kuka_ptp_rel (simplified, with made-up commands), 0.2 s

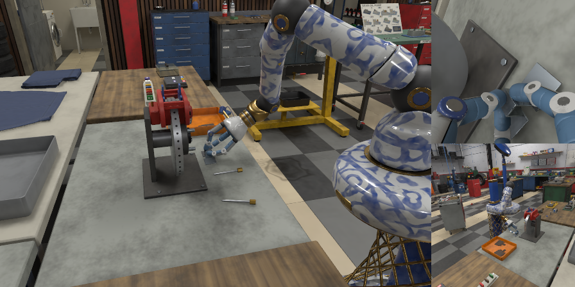R joints 41 59 -26 110 116 66 27, 455 -376 817, 81 -2 -58, -58 2 -81, 9, tips 0 -5 145, 15 8 146, -14 7 146. Torso joints 539. Base. Camera 654 540 1318, -21 -86 -46, -97 24 -1

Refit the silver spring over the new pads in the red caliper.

PTP_REL {A1 -0.74, A2 -3.59, A3 -0.76, A4 1.80, A5 -1.78, A6 -0.75, A7 1.67}
GRIP(0.0)
